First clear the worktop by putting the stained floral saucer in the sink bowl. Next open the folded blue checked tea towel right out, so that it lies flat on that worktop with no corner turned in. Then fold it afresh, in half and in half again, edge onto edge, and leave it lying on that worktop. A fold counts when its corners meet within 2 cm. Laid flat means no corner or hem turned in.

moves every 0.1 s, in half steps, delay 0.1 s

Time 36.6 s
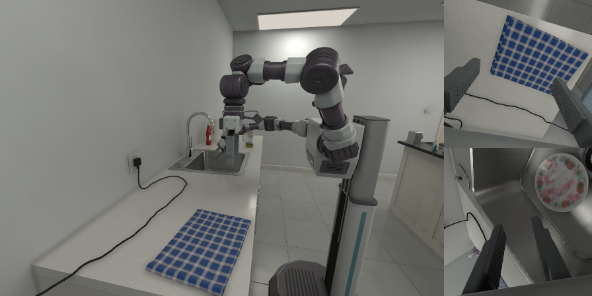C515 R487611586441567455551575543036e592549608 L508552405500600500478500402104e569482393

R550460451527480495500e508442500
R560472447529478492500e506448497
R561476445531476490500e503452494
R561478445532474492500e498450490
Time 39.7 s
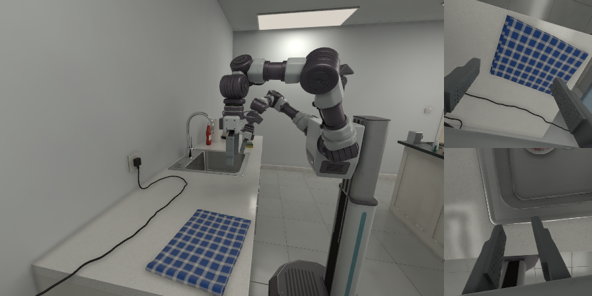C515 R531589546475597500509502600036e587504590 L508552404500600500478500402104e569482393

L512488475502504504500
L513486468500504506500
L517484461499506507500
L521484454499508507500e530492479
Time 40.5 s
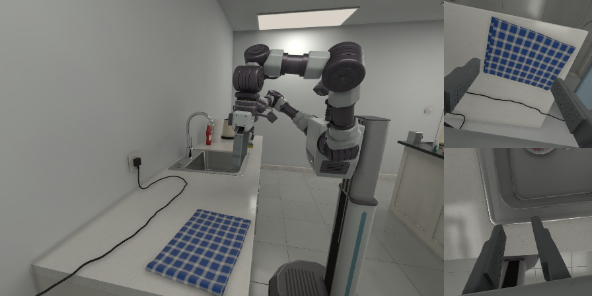C515 R531589546475597500509502600036e587504590 L514548390492600502470499405104e581481383

L538492438502514510500e553508457
L541500437503516511500e556514454
L544506437503518511500e559520451
L546514441505522513500e559528451
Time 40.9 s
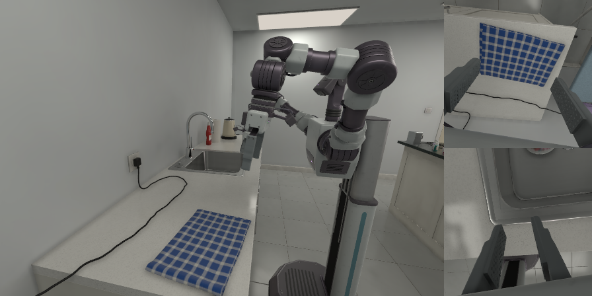C515 R531589546475597500509502600036e587504590 L521547377485599505461499408104e593483374

L546520447506524511500e559534451
L543530453508526512500e557542449
L541538461506528514500e555548450
L537546472506532514500
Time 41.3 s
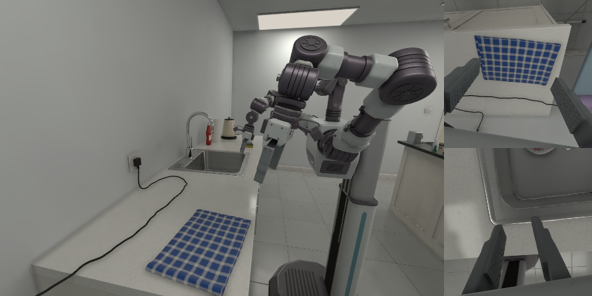C515 R531589546475597500509502600036e587504590 L528550368479597511449499414104e606490364

L535552483508536515500
L528556493509538517500
L521560506508540518500
L515564516506542520500
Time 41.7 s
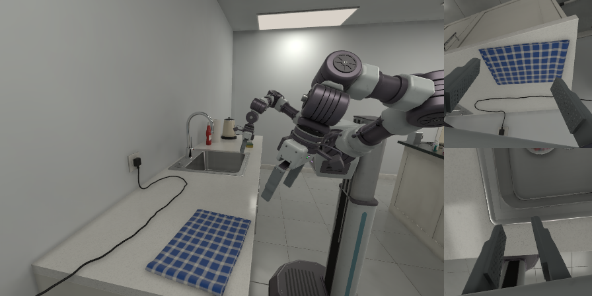C515 R531589546475597500509502600036e587504590 L535560362473594522430497428104e616503354

L507566528506546520500e513582463
L502570537505548521500e500588465
L496570543505548521500e490590469
L492568547502548521500e481584477
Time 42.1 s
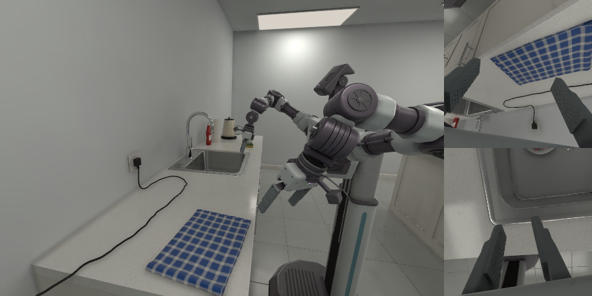C515 R531589546475597500509502600036e587504590 L537575367469587537411487456104e620519346

L490566556501550520500e472580480
L486564563498552520500e458572486
L483560569497554521500e451568491
L480552569492554523500e445564495
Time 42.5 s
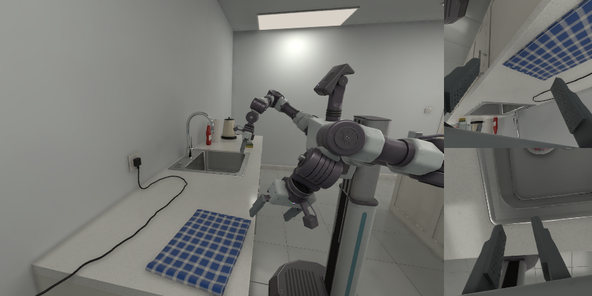C515 R531589546475597500509502600036e587504590 L534589377472583549404474488104e615535342

L480542572491556524500e439554501
L480532569488556525500e436538504
L482526567485558525500e434524507
L481518564484558526500e433514511
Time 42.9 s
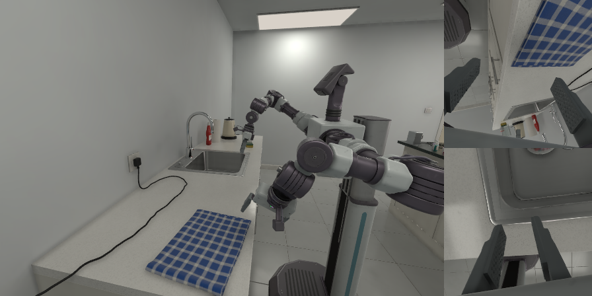C515 R531589546475597500509502600036e587504590 L529598390479582554412460526104e605546342

L481512559483556528500e434506513
L482506552480554528500
L482502543478554526500
L484498535477552525500e446486518
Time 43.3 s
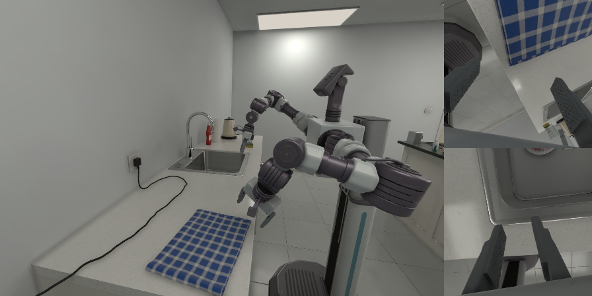C515 R531589546475597500509502600036e588504590 L525601402484585550438452562104e592547344

Re496500499 L486494527477550525500e454472517
L485488519476546524500e461462516
L485484511474548525500e463456520
L485480505471546525500e465454520
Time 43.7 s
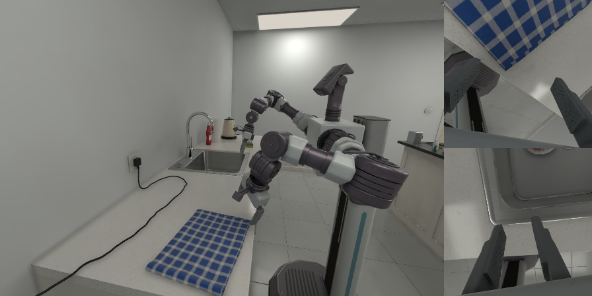C515 R531589546475597500509502600036e587504590 L522601407486589542469455584104e583544347

L490482499473540521500e474460517
L490482493475534518500e479460516
L490478491477532517500e484460515
L491478486478528515500e489456515
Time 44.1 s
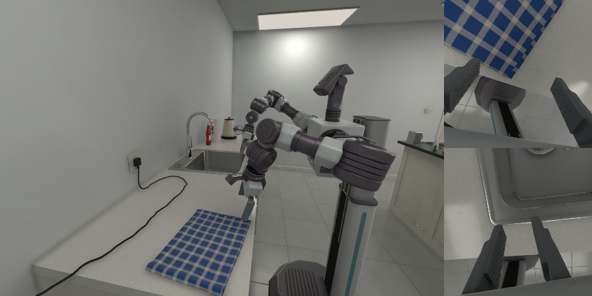C515 R531589546475597500509502600036e587504590 L518598407483594529502470596104e578535350

L494480486478524512500e491460513
L494480483479522511500e492466512
L495482485482520511500e495470512
L495482485483516509500e500468508
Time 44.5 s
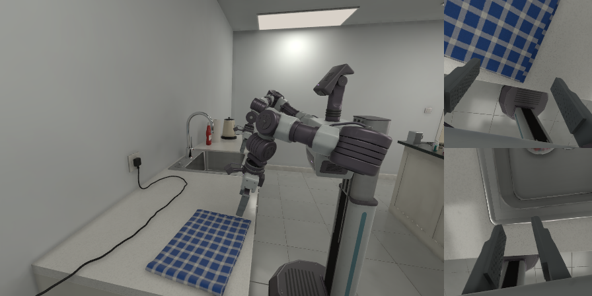C515 R531589546475597500509502600036e587504590 L516594404478596519521486597104e577528352

L497484486486512506500
L500486489489510506500
L500488492492508503500
L503492494494506503500e500484506
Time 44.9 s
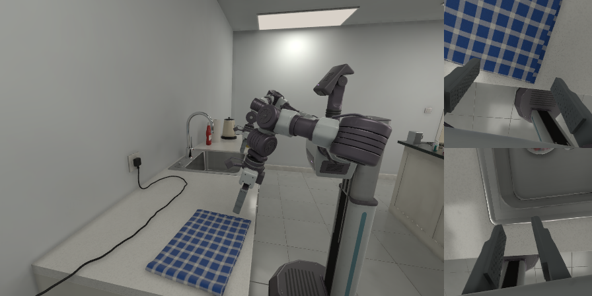C515 R531589546475597500509502600036e587504590 L515591401475596511531497595104e577524354

L501494499e499488504
L503496500
hold
hold
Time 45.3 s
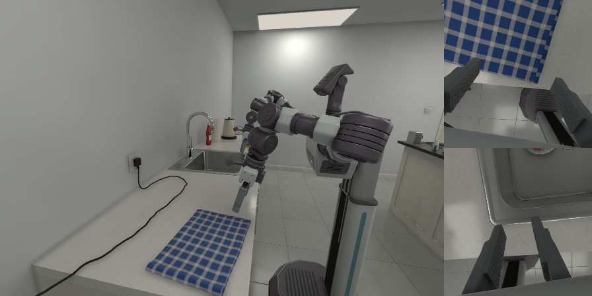C515 R531589546475597500509502600036e587504590 L515590400474596510534499594104e578522354

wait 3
L504496504
hold
L504496504
hold
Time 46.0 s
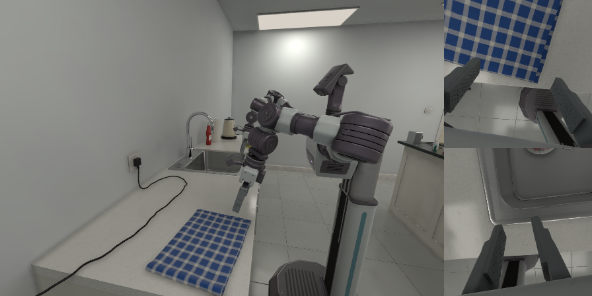C515 R531589546475597500509502600036e587504590 L515590400474596510534499594104e578522354

hold
hold
L503512500499500501460
L504528498499500501460
L504546498499500499460
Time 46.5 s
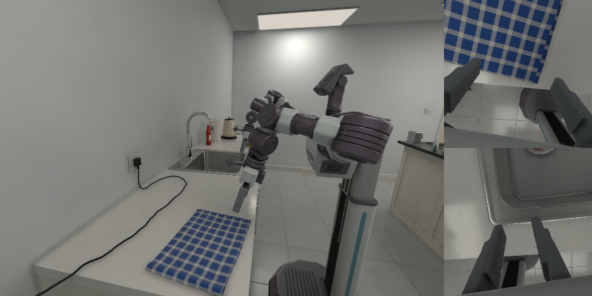C515 R531589546475597500509502600036e587504590 L515592400474596509534500594100e578523354

L504556498500500500460e490534496
L503564497500500500460
L504564496499500501461
L503550497e493530496
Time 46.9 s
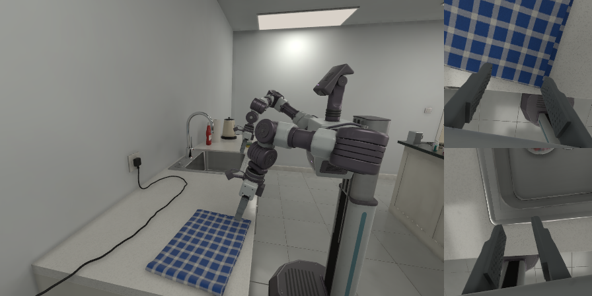C515 R531589546475597500509502600036e587504590 L515603400474596509534500594065e577529353

L506538500
L504520501
hold
hold
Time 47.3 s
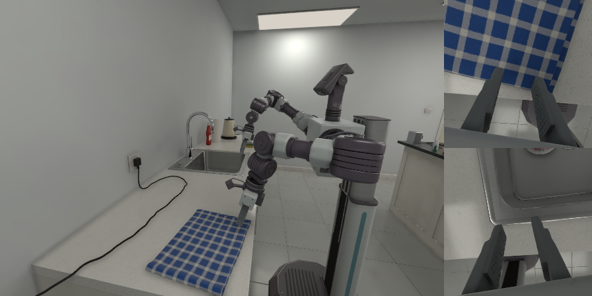C515 R531589546475597500509502600036e587504590 L516610399474596509534501594040e576534352

hold
L500514500
L500532500e494516500
L500542500503500500500e494524500
L500538503e494522500
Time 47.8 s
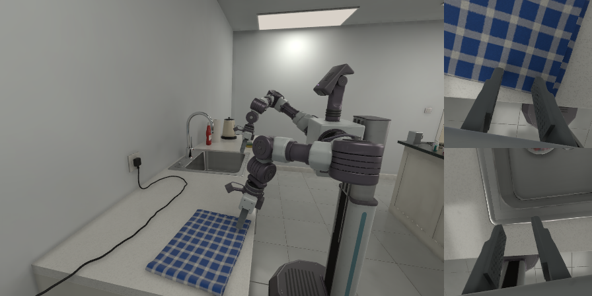C515 R531589546475597500509502600036e587504590 L515615399474596509534501594040e576535352

L502526510e489514503
L502516521
L503504547
L504502569500498500500
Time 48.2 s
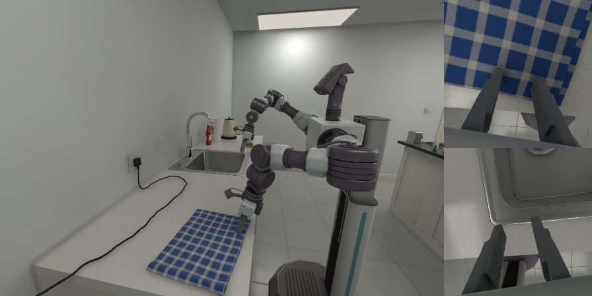C515 R531589546475597500509502600036e587504590 L515619401474596510534500594039e574538352

L505502583
L504502588500496500500
L504502590e429466565
L507502590500498500500
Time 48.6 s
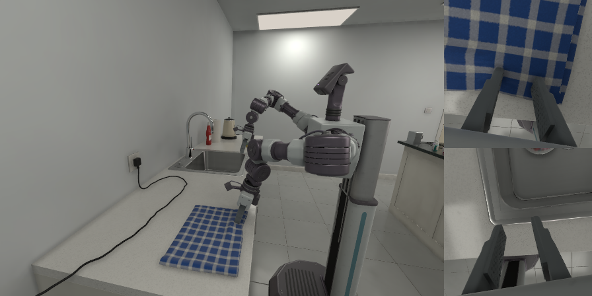C515 R531589546475597500509502600036e587504590 L515620417473596509532500595039e563534360

L508500589501498499500
L505502592501496499500
L504502590
L505500589500498500500
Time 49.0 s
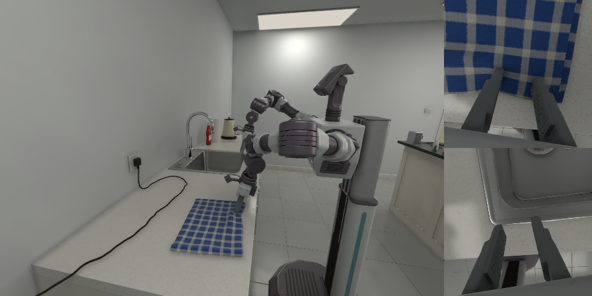C515 R531589546475597500509502600036e587504590 L515620435474596508530500595039e550528374

L505500589500498500500e447480593
L504502588500498500500e453480595
L505502578500498500500
L504500564
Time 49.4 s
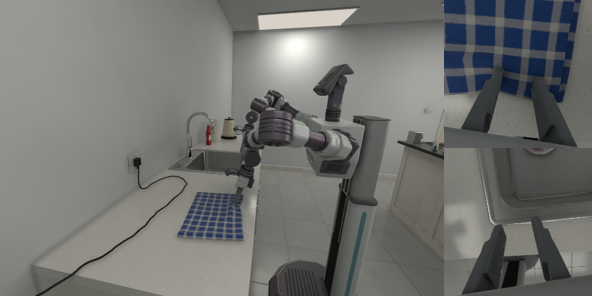C515 R531589546475597500509502600036e587504590 L516620452474596508528500596039e540523391

L503500538
hold
hold
hold
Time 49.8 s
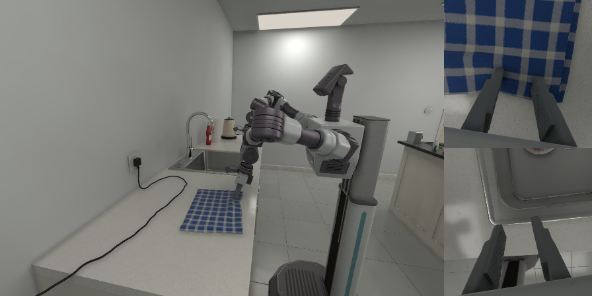C515 R531589547475597500509502600036e587504590 L516619458474596508528500596039e536522400

hold
L500508500500498500490
L499512499500498500490
L499514499500500500490
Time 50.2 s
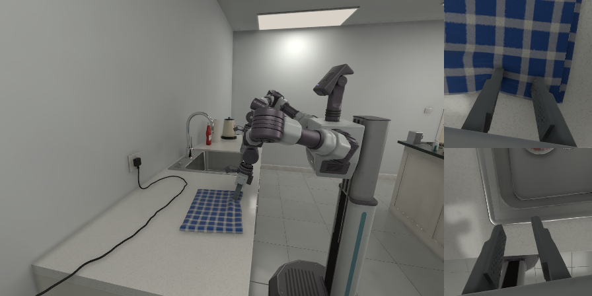C515 R531589546475597500509502600036e587504590 L516620459473596508527500596037e536523400

L497514497500500500490
L499512499500500500490
L500510497500500500490
L501508499500500500490
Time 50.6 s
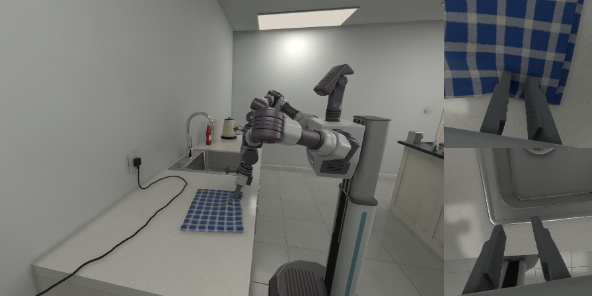C515 R531589546475597500509502600036e587504590 L515621459473596508527500596019e536523400

L500508497500500500492
L501506496500500500494
L501506496500500500494
L503506497500500500495
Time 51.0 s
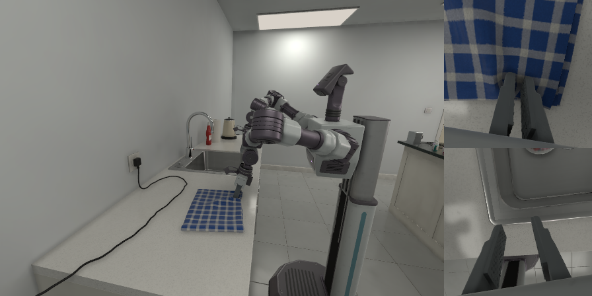C515 R531589547475597500509502600036e587504590 L515621459473596508527499596010e536524400

L503504497499500499495
hold
hold
hold
